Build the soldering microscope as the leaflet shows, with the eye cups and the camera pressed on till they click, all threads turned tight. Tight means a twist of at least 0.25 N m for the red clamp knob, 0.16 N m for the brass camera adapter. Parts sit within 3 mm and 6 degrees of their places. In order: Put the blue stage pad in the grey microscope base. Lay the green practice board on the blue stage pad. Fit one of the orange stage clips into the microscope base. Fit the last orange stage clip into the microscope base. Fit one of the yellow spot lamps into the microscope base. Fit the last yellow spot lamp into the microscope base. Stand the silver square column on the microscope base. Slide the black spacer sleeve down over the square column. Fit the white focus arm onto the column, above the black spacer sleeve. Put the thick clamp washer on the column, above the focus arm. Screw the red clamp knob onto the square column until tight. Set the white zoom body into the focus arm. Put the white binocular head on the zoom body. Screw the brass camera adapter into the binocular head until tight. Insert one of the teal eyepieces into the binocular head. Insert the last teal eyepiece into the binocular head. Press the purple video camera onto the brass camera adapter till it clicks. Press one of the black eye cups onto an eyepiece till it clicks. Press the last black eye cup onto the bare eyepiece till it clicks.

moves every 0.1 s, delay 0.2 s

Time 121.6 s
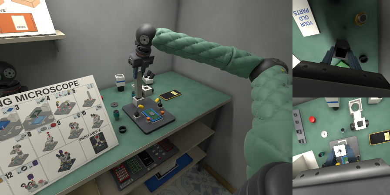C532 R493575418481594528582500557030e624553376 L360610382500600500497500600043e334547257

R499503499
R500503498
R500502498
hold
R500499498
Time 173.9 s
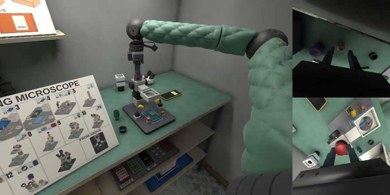C532 R493575419500600500517500401037e613529378 L336607389500600500577500564043e336550261

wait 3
R500498498
R500499498500497500510
R500499499501491500500
R500499499501479500500
R499499498500462500500
R500499498500449500500e492504505
R500498498500445500500
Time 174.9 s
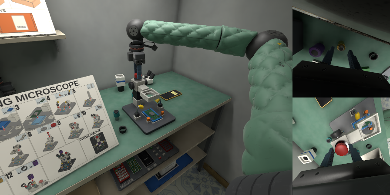C532 R493575419500600501538501407047e613529378 L336607389500600500577500564043e336550261

R500497498500445500500e493503504
R500498498500445499500
R500497499500445499500
R500498499500445500500e493505505
R500499498500445500500
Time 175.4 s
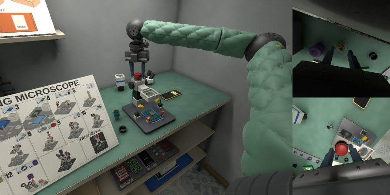C532 R493575418500600500596500472047e613531379 L336607389500600500577500564043e336550260

R500498498500445500500e494503504
R500498498500444500500
R500498499500446500500e494504504
R500499499500445499500
R500498499500444499500e492504505
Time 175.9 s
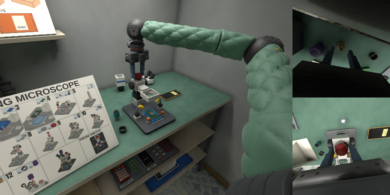C532 R493575418500600500567500574047e613534379 L336607389500600500577500564043e336550261

R499498498500444500500
R500498498500446500500e494504504
R500498498500445500500
R500498498500445500500e493503504
R500499499500445500500
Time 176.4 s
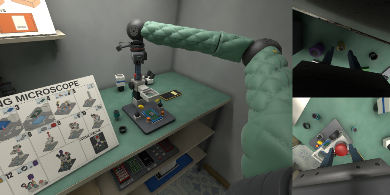C532 R493575418500600500473500596047e613536380 L336607388500600500577500564043e336550260

R500498499501445500500e493503504
R500498499501448500500
R500498498500453500500
R500499498500472500479
R499498498500504500500e493498503
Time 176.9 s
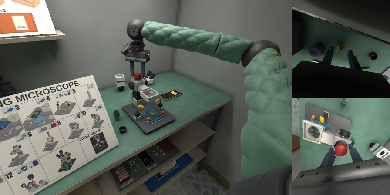C532 R493575419500600500405500531047e613538380 L336607389500600500577500564043e336550260

R499498498500532500500e492496503
R500498498500547500500
R500498499500552500500e493498503
R500498499500554500500
R500498498500547500500e492496503
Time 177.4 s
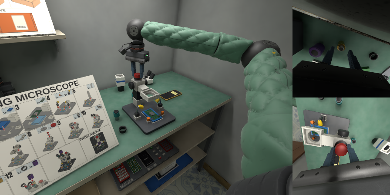C532 R493575418500600500421500561036e613538380 L336607388500600500577500564043e336550260

R500498498500533500500
R499498498500522500500
R499498499500519500500
R499498499500518500500
R500498498500518500500
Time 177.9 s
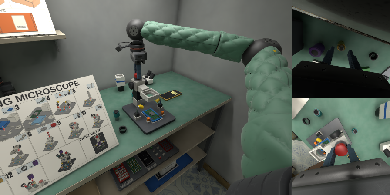C532 R493575418500600500474500597036e613536380 L336607389500600500577500564043e336550260

R500498498500524501500e495497502
R500498498500538501500
R500498499500549500500
R499498499500554500500e494495502
R499498499500547500500
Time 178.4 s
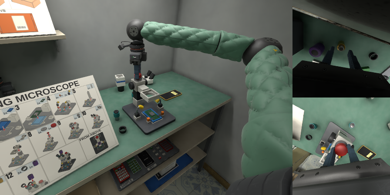C532 R493575418500600500526500597036e613535380 L336607389500600500577500564043e336550260

R499498498501533501500
R500498498501523501500
R500498498500518501500
R499498499500518500500
R499498499500518500500
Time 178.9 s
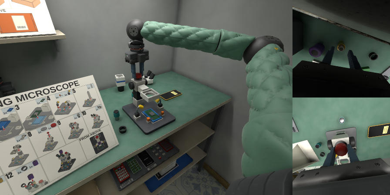C532 R493575418500600500580500560036e613534379 L336607389500600500577500564043e336550261

R499498498500524501500e494497502
R500498498501538501500
R500498498501543501500
R499498499500534501500e493497503
R499498499500522500500
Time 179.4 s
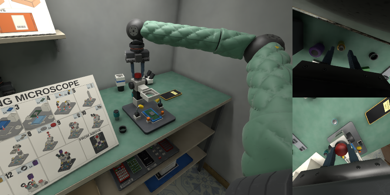C532 R493575418501600500597499522036e613533379 L336607389500600500577500564043e336550260

R499498499501518500500
R500498499501518501500
R500498499501518501500
R499498499501524501500
R499498499501538500500e494496502
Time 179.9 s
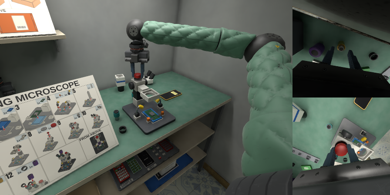C532 R493575418500600500596500473036e613532379 L336607389500600500577500564043e336550261

R499498499501548500500
R499498499501553501500e495494501
R500498499501546501500
R500498499501530501500
R499498499501517500500
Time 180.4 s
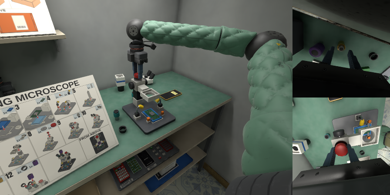C532 R493575419500600499551499414036e613530378 L336607389500600500577500564043e336550261

R499498499501512500500
R499498499501511500500
R500498499501510501500
R500498498501508500500
R500498498501504500500
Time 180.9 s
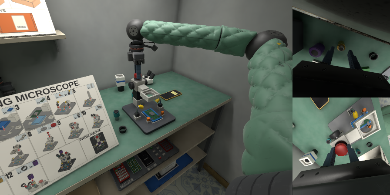C532 R493575418501600499523499403036e613529378 L336607389500600500577500564043e336550261

R499498499
hold
hold
R500498499501494500511
R500498499501485500500e494499503
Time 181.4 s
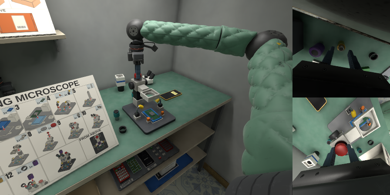C532 R493575418500600499517499402036e613529378 L336607389500600500577500564043e336550261

R500498499501468501500
R499498498501454500500
R500498498501446500500e492505505
R500498498500444500500
R500497499500445500500e493503504
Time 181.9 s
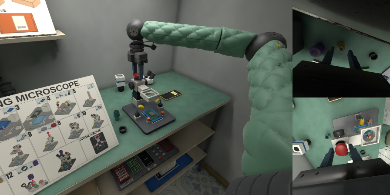C532 R493576418500600500565500424047e613531378 L336607389500600500577500564043e336550261

R500498499500444500500
R500498498500445500500e492504505
R500499498500445499500
R500498499500445500500e494503504
R500498499500444500500
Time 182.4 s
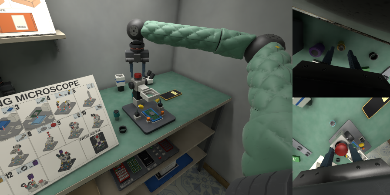C532 R493575418500600500600500505047e614532379 L336607389500600500577500564043e336550260

R500498498500446500500
R499498498500444500500e492504505
R500498499500445500500
R500498498501445500500
R500499498501445500500e493503504
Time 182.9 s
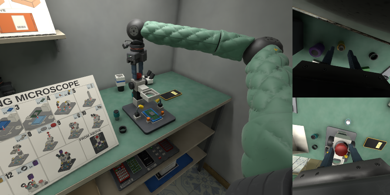C532 R493575418500600500539500592047e613535379 L336607388500600500577500564043e336550260

R500498499500444499500
R500497499500445499500
R499498498500445500500e494504504
R500499498500445500500
R500498498500445500500
